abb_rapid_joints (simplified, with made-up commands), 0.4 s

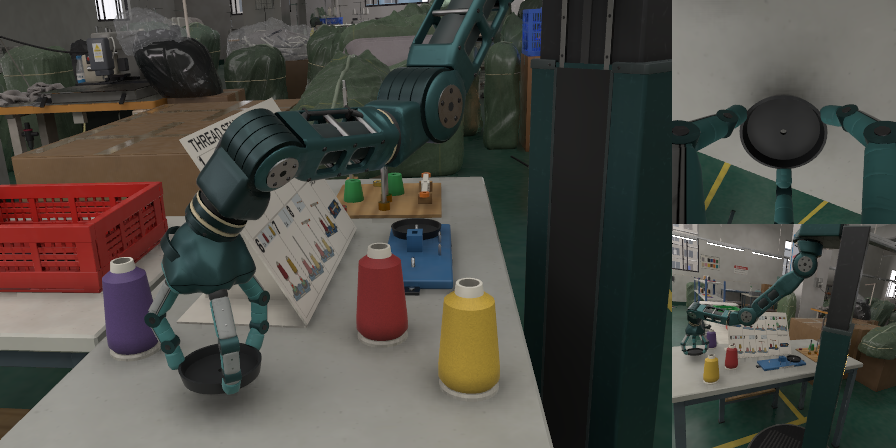R joints -19 37 58 -34 -73 -121, 606 122 792, 0 0 -100, -80 60 0, 84, tips 0 -51 152, 43 25 152, -44 25 152. Torso joints 649. Base. Camera 779 764 1145, -43 -85 -30, -88 47 -6
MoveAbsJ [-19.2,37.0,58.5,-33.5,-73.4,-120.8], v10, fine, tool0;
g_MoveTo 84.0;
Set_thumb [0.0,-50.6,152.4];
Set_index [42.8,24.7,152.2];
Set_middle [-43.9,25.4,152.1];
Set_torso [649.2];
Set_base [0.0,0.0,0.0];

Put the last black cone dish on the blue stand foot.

MoveAbsJ [-19.2,37.1,58.0,-33.6,-73.0,-120.5], v30, fine, tool0;
g_MoveTo 69.5;
Set_thumb [0.0,-42.2,151.3];
Set_index [31.6,18.2,150.5];
Set_middle [-31.8,18.9,150.5];
Set_torso [661.3];
Set_base [0.1,0.0,0.0];
